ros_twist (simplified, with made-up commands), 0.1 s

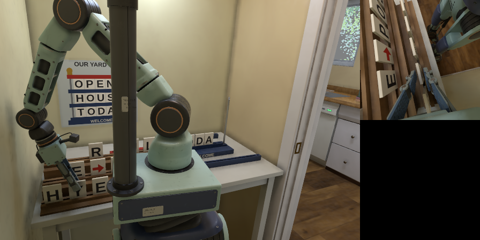R 216 302 81, 5 -36 -93, -99 -14 0, 24. Base. Camera -584 154 572, 92 -27 -30, -26 -96 6

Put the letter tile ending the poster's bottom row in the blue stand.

twist: {linear: {x: -0.002, y: 0.005, z: -0.004}, angular: {x: 0.00, y: 0.00, z: 0.00}}
gripper: {position: 0.000}
cmd_vel: {linear: {x: 0.000, y: 0.000}, angular: {z: 0.00}}
